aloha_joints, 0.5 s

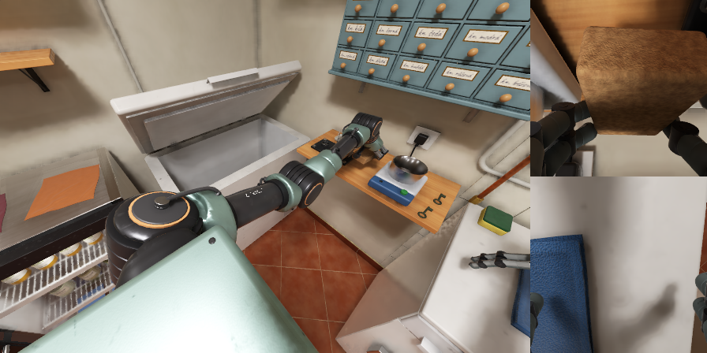R joints 57 0 59 0 -116 -90, 657 -237 922, 0 0 -100, 0 100 0, 126, tips 0 -75 146, 12 74 147, -12 74 147. L joints 65 1 40 5 -61 -100, 853 238 971, 70 -6 -72, 12 99 4, 54, tips 0 45 148, 12 -26 148, -12 -26 148. Torso joints 646. Camera 109 63 1412, 47 55 -69, 76 -65 0
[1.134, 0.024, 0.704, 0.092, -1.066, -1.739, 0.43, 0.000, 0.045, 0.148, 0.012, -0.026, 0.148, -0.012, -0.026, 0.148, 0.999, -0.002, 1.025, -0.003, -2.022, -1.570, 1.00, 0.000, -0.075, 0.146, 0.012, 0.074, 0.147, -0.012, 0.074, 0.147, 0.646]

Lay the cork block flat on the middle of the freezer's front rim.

[1.020, 0.187, 1.112, 0.237, -1.368, -1.773, 0.31, 0.000, 0.024, 0.146, 0.012, -0.013, 0.144, -0.012, -0.012, 0.144, 0.999, -0.002, 1.025, -0.003, -2.022, -1.570, 1.00, 0.000, -0.075, 0.146, 0.012, 0.074, 0.147, -0.012, 0.074, 0.147, 0.646]
